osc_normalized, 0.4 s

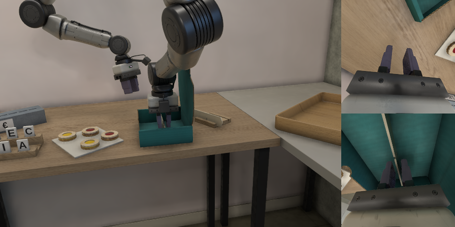R 177 -42 839, 0 0 -100, 96 -26 0, 17. L 138 195 914, 11 -20 -97, -87 -49 0, 26. Base. Camera -139 -894 1181, 35 88 -32, 92 -39 -4

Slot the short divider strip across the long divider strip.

[-0.037, -0.091, 0.241, 0.003, 0.001, 0.043, 0.42, 0.000, 0.000, 0.000, 0.000, 0.000, 0.000, 0.44, 0.000, 0.000, 0.000]
